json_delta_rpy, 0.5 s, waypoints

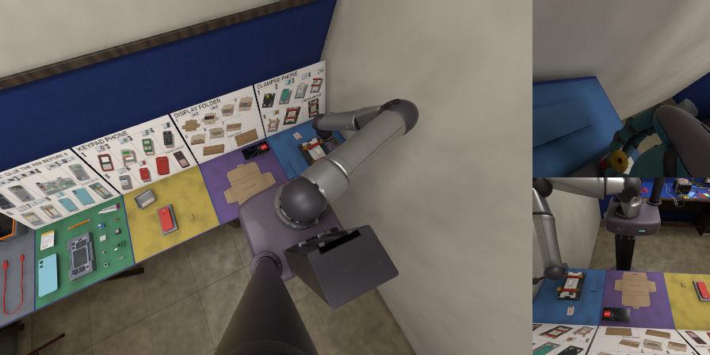R 300 -391 59, -2 -3 -100, -81 -59 3, 17, tips 16 32 124, 25 62 126, 6 64 126, -10 42 56, -22 42 51. Base. Camera -6 128 932, 33 -14 -93, -39 -92 0

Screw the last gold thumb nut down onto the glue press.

{"arm": {"position": {"x": -0.8, "y": 1.8, "z": 0.2}, "rotation": {"roll": 0.4, "pitch": 0.5, "yaw": -72.3}, "grip": 0.02, "thumb": {"thumb_x": -0.3, "thumb_y": 14.2, "thumb_z": -4.1}, "index": {"index_x": -2.6, "index_y": -10.0, "index_z": -2.8}, "middle": {"middle_x": 0.0, "middle_y": -8.9, "middle_z": -3.2}, "ring": {"ring_x": 0.5, "ring_y": -1.2, "ring_z": 1.2}, "little": {"little_x": 0.7, "little_y": -0.9, "little_z": 0.6}}, "base": {"forward": 0.0, "left": 0.1, "turn_left": 0.0}}
